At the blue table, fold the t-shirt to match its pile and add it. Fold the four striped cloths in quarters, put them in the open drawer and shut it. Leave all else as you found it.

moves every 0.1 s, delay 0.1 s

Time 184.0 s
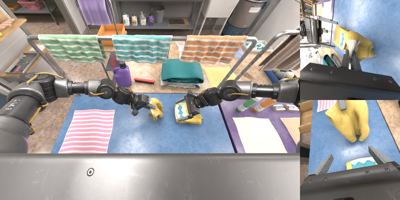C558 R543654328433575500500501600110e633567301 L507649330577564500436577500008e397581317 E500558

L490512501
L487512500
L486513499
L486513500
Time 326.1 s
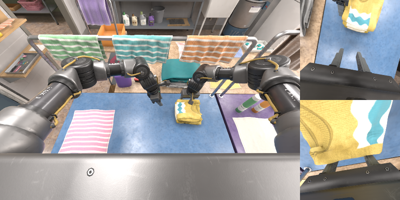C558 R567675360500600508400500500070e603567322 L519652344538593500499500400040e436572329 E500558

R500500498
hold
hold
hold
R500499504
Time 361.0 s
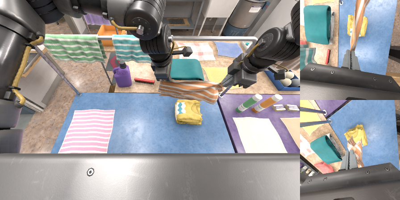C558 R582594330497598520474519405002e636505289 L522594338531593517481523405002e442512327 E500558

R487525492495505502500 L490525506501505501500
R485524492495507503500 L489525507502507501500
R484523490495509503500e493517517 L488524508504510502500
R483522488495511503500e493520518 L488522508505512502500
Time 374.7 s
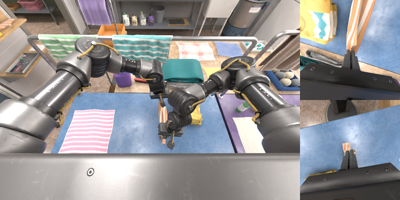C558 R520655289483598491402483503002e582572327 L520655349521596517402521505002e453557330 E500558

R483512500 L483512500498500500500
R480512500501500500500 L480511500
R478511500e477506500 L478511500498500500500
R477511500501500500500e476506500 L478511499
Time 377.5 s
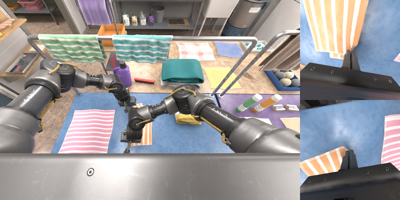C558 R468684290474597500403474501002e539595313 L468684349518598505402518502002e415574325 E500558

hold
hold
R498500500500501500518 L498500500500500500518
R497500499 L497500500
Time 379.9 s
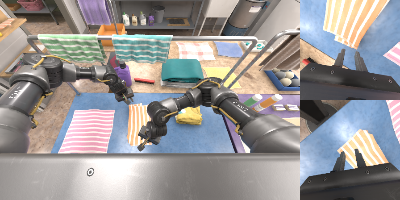C558 R495669289474597501413476543030e563592320 L466670356518598511407521470030e407567325 E500558

R532501498496512500500e534499498 L517497508500493500500
R531502498497512500500 L518497507500493500500
R529502498497512500500 L517498507500494499500
R526502498497512500500 L516499507500494499500e517500504
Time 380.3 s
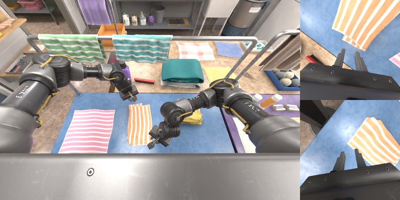C558 R509669288474597501422478558030e578592319 L473669359518598512410521461030e414568327 E500558

R523502498497512499500 L514499506500493499500
R520502498497511499500 L513498505500494500500
R512502498498507500500 L507500503500496500500
R504500499
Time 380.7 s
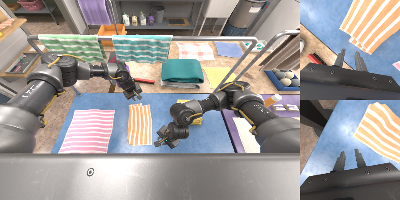C558 R518670287475597501432482571030e589593316 L479669362517598513414522454030e420569328 E500558

L500500500
hold
R499500500
hold
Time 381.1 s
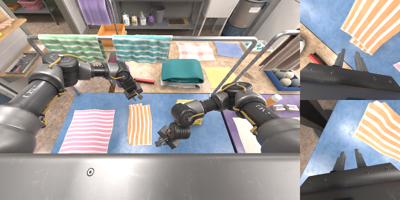C558 R518670287474597501433482572030e591593315 L479669362517598514414522453030e421569328 E500558

R500500500500501500500 L500500500500499500497
R498501501499505499500 L503500499498494500500
R494501501498509498500 L505501497497488500500
R491502502498511498500 L508502495496484500500
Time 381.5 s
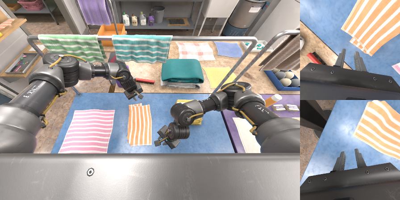C558 R518671287475597501436483575030e590593316 L480669362517598513417521448027e421569328 E500558

R490502503498512498500 L510503494496484500500
R490503503498512497500 L513503494496484500500
R488504504497512497500 L513504494495484500500
R487505504497512498500 L514505492495484500500
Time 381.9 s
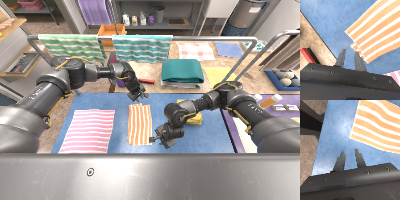C558 R514672289479598502449487585030e583594317 L484670359514598511431518429027e426572328 E500558

R487506504498512498500 L513507492496484500500
R487507503498512498500 L515507492496484500500
R487507504498512497500 L514508492496484500500
R487508504498512498500e481502500 L515508492496484500500
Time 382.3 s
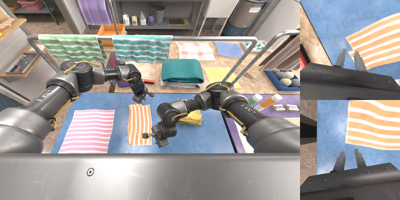C558 R508674290482598501464492593030e575595318 L490673356512599507449512415027e432576327 E500558

R486509504498511498500e480497503 L514510492496484500500
R488510504498511498500e480495504 L514511492496484500500
R489510504498512498500e482497502 L513511493496484500500
R492511503498512498500e487504497 L509512494496484500500
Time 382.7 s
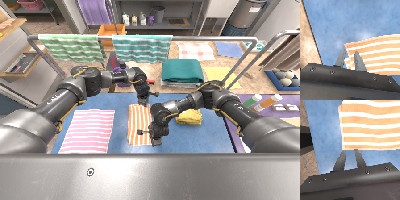C558 R503678292485599501480496598030e567595318 L496677353511599504470507405027e439581325 E500558

R496511501498512497500 L506511497496484500500
R498511500498512497500 L503512498496484500500
R499510500498511498500 L502511499496485499500
R500509500498507499500 L501511500497490499500
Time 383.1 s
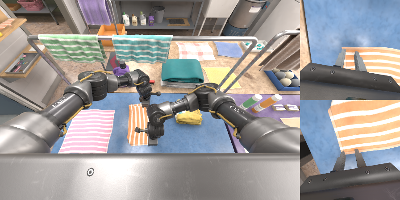C558 R501683293489599500497499600030e562597317 L498682352510599501493502400027e444585323 E500558

R500507500 L500509501
R500504500
L500501499
hold
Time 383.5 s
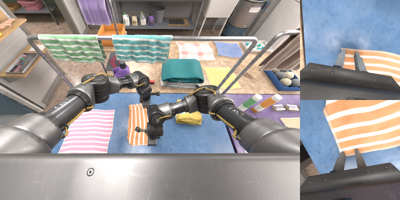C558 R501685292490599499501501600030e562599315 L498685352511599499499500400027e446588322 E500558

hold
hold
L500501500
R500501500 L500502500
R500502500 L500503500
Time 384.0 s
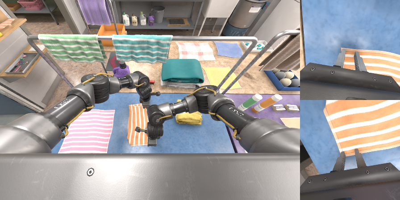C558 R501685292490599499501501600030e563599316 L498685352511599500499500400027e446588322 E500558

R500503500 L500503500
R500503500 L501502500
R500502499500500500497 L501502500
R500503499 L501503500
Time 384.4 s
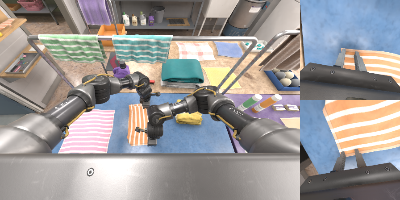C558 R501686293490599500501501600029e563599315 L498686352511599500499500400027e447588321 E500558

hold
R500502500500500500496 L500503499500500500497
R500502501 L500502498
R500502502500500500496 L500503497
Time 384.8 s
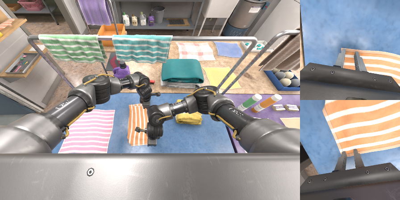C558 R501686293490599500501500600023e563599316 L498686352511599500499500400028e447588322 E500558

R500502503 L500503497500500500497
R500502503500500500496
R501502504 L499502497499500500497
R501502504500500500496 L499503497
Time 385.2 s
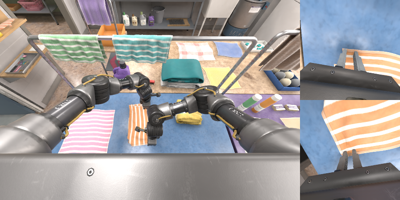C558 R501686294490599500501500600015e562599316 L498686351510599500499501400022e446589322 E500558

L500503497500500500497
R500502503500500500497 L500503497
R500502503 L500503496499500500497
R500502504500500500497 L499503497499500500500
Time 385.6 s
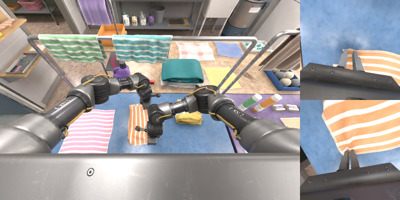C558 R501686294490599500501500600007e563599316 L499686350510599500499501400016e446589321 E500558

L499502497500500500497
R501502503 L499503498
L499503499499500500497
L499503499499500500500
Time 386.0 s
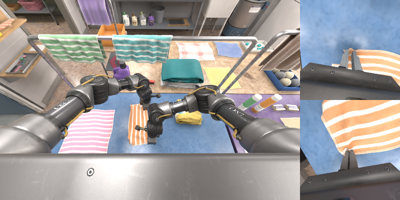C558 R501686295490599500501500600002e563599316 L498686349510599501499501400011e445589321 E500558

L499503500500500500497
hold
L499503500
hold
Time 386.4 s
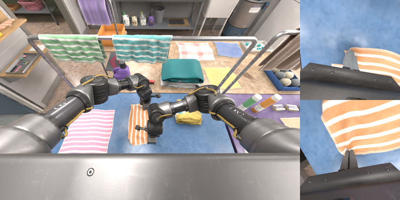C558 R501686296490599500501500600002e563599316 L498686349511599500499501400000e445589322 E500558

hold
L500499500
L499497500
L499496501
L500496501500500500528
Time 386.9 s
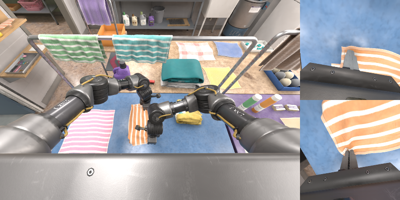C558 R501686295490599500501500600002e563599316 L498686349510599500499500400000e444589321 E500558

L501497500
L501499499
L500500498
hold
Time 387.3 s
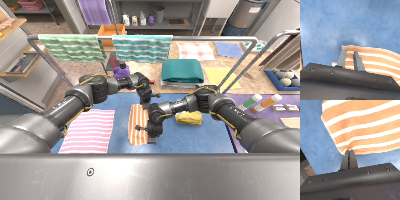C558 R501686295490599500501500600002e563599316 L498684349510599500499500400028e444588322 E500558

L500500499
L500500499
L500500499
hold
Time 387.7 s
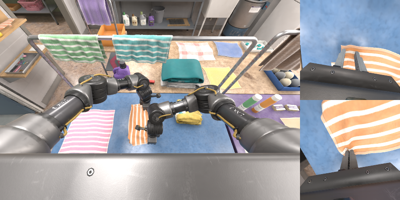C558 R501686295490599500501500600002e563599316 L498684348510599500499500400028e443589322 E500558

hold
L501502500
L501503500
L502503499
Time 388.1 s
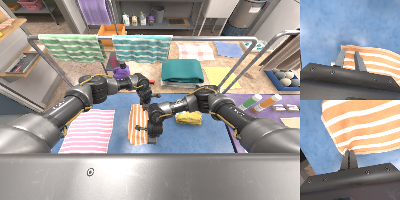C558 R501686295490599500501500600002e563599316 L499685348510599500499500400028e443589322 E500558

L501503499
L501502500
hold
hold
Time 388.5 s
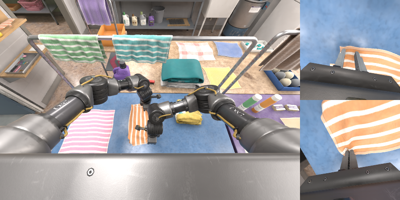C558 R501686295490599500501500600002e563599316 L499686348510599500499500400028e444589321 E500558

hold
L500501500
L500502500
L500504500
L500504500
L500505500
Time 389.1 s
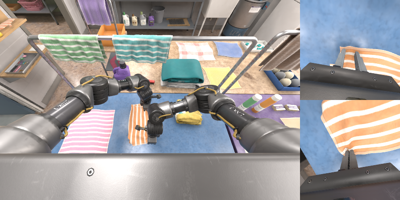C558 R501686295490599500501500600002e563599316 L499686348510599500499500400028e445590321 E500558

hold
L500504500
hold
hold
hold
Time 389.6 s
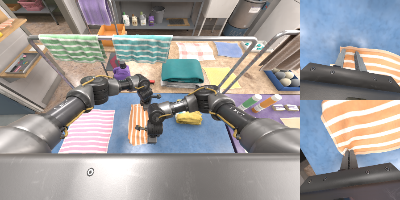C558 R501686296490599500501500600002e563599316 L499686348510599500499500400028e445590321 E500558

L500504500500500500497
hold
L500503500500500499497
hold
L500504500
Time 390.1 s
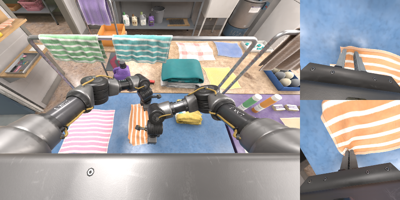C558 R501686296490599500501500600002e563599316 L499686348510599501499501400023e445590321 E500558

hold
L500504500500500500497
hold
L499504500500500500497
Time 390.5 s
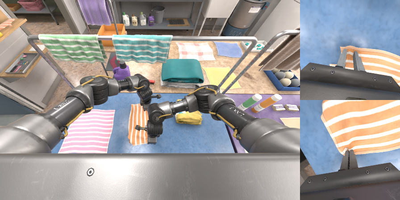C558 R501686296490599500501500600002e563599316 L499686348511599501499501400021e444590321 E500558

hold
hold
hold
L499504499500500500497
hold
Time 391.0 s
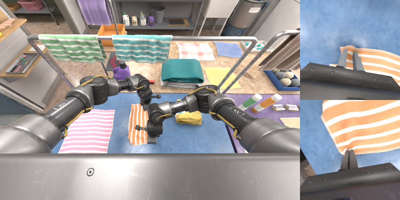C558 R501686296490599500501500600002e563599316 L499686348511599501499501400018e444590321 E500558

L500504500499500500497
hold
hold
hold
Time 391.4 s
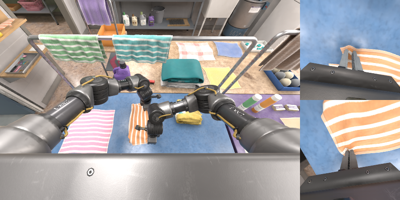C558 R501686296490599500501500600002e563599316 L499686348511599500499500400013e445590321 E500558

L499504500500500500497
hold
L499504499
hold
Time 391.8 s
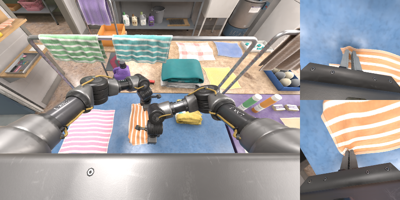C558 R501686296490599500501500600002e563599316 L499686348511599501499501400009e444590321 E500558

L499504499500500500497
hold
L499504499499500500504
hold
